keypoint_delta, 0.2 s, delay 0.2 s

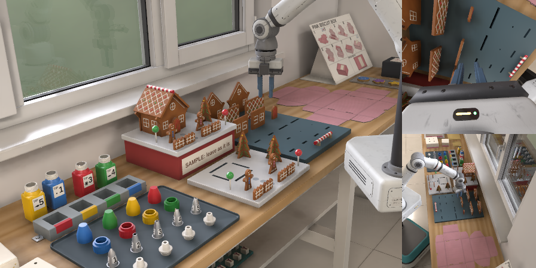R 204 491 1614, 1 100 0, 96 -1 -28, 24. Base. Camera 639, -1 36 93, 100 4 0

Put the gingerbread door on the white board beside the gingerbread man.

R530530570506500512494500487 B500500500
